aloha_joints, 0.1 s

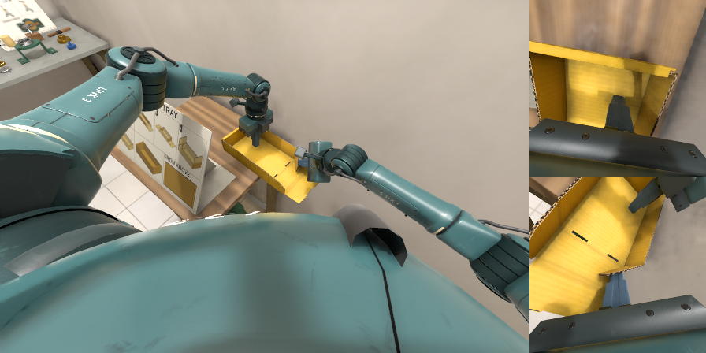R joints 51 18 -77 85 -137 45 -48, 511 65 35, 40 53 -75, 76 27 59, 0. L joints 79 28 -110 57 -84 68 96, 555 246 15, -6 3 -100, 92 -39 -7, 0. Torso joints 398. Base. Head 22 56. Camera 92 25 554, 52 21 -83, 37 -93 0
[1.376, 0.486, -1.917, 0.995, -1.465, 1.182, 1.678, 0.00, 0.882, 0.310, -1.347, 1.476, -2.388, 0.793, -0.846, 0.00, 0.398, 0.000, 0.000, 0.000, 0.381, 0.979]

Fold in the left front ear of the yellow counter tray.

[1.352, 0.471, -1.917, 0.964, -1.461, 1.166, 1.661, 0.00, 0.855, 0.236, -1.311, 1.444, -2.428, 0.852, -0.706, 0.00, 0.397, 0.000, 0.000, 0.000, 0.381, 0.979]
